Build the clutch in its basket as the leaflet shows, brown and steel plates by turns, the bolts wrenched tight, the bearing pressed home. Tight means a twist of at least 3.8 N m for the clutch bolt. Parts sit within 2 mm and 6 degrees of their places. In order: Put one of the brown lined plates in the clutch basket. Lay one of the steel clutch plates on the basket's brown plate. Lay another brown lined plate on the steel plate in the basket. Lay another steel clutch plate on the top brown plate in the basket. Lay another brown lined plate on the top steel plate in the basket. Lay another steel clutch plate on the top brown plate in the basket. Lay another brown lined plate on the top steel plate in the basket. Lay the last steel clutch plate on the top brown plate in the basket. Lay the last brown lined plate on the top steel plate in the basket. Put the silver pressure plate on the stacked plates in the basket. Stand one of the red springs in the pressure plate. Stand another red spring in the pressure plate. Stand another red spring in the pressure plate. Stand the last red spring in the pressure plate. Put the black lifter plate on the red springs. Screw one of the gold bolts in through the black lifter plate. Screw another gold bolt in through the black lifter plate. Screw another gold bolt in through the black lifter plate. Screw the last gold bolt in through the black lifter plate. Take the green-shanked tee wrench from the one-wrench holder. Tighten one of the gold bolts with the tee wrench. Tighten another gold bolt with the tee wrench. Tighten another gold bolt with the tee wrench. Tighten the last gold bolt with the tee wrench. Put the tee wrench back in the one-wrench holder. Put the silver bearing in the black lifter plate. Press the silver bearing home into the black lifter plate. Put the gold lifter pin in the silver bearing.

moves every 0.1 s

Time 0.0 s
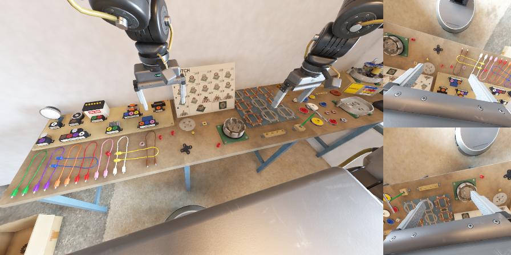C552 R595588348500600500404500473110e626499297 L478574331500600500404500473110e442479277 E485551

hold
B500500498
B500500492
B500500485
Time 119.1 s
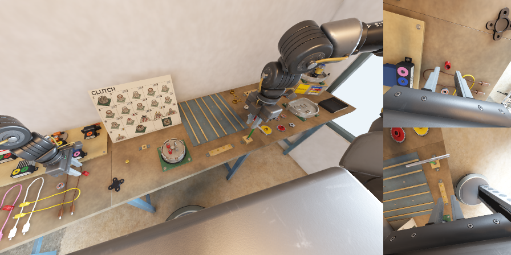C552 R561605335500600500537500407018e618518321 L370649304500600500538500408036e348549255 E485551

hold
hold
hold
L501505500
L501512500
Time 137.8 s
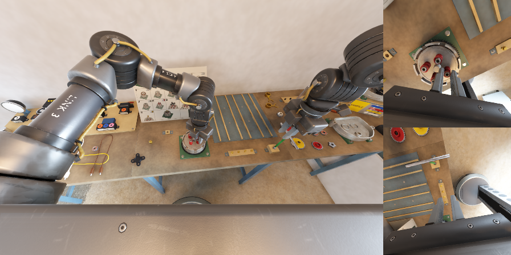C554 R586605315500600500512500401018e637518287 L508642330500600500579500439017e454543329 E500554

hold
hold
hold
L499498500
L499489500
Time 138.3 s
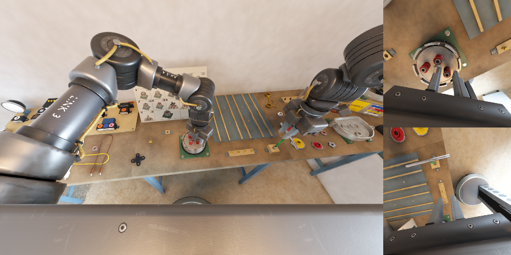C554 R586605315500600500512500401018e637518287 L508642330500600500579500439027e454544329 E500554

L497480499500499500523
L486480496500496500500
L472486494500492500500
L456498491500488500500
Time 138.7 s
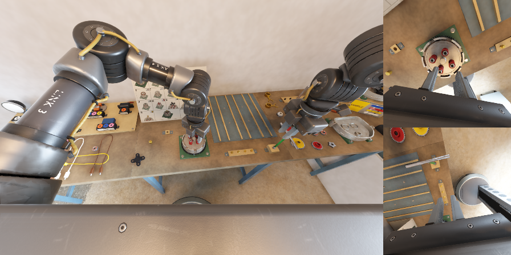C554 R586605315500600500512500401018e637518288 L502635328500600500583500444049e447539330 E500554

L444510489500485500500
L440515488500483500500e445509502
L439516487500482500500e445509498
L441515487500483500500e446510494
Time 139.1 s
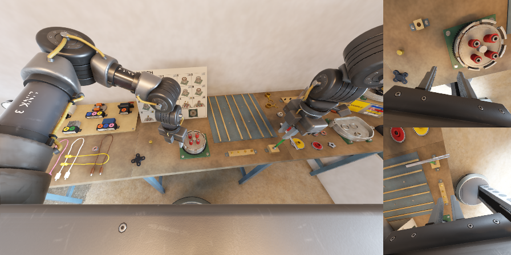C554 R586605315500600500512500401018e638518287 L478640323501600501594500465050e424542330 E500554

L440516486499483501500e444511491
L440515487499483501500
L440516487500483500500
L439516487500482500500
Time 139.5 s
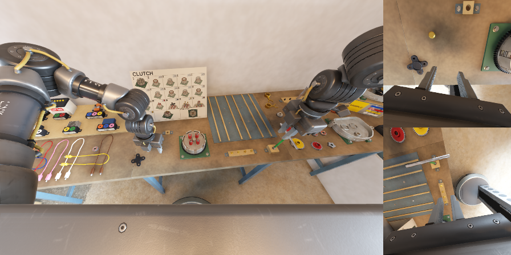C554 R586606315500600500512500401018e637518288 L451648318500600500600500491050e399548324 E500554

L443514488500483500500
L457511491500488501500
L471508492500492501500
L486503497
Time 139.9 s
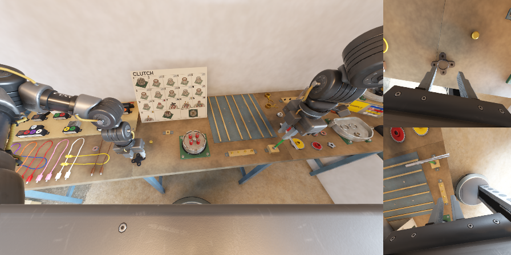C554 R587605315501600500512500401018e638518288 L433653314500600500599500510050e380553314 E500554

L496501500500498500500
L500500501
hold
L500500500500503500500e503497503
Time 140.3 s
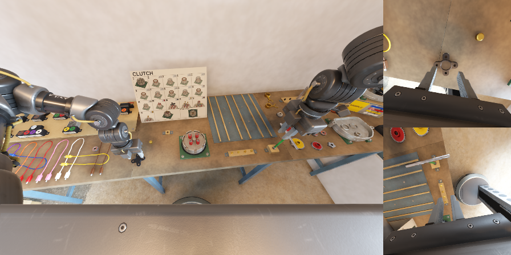C554 R586606315500600500512500401018e637518288 L431653313500600500599500512050e378553313 E500554

L499504500500515500500
L498508500500529500500
L498513501500536500500
L497516501500536500500
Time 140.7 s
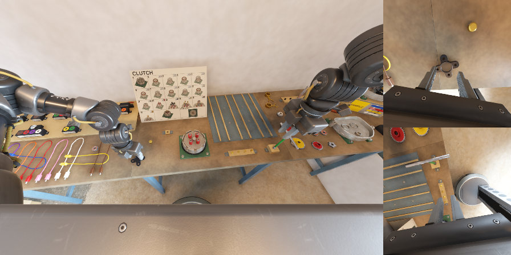C554 R586605315500600500512500401018e637518287 L430656314500600500597500476050e378554313 E500554

L498517500500523500500
L499515500500509500475
L500509500e503503502
Le502500501
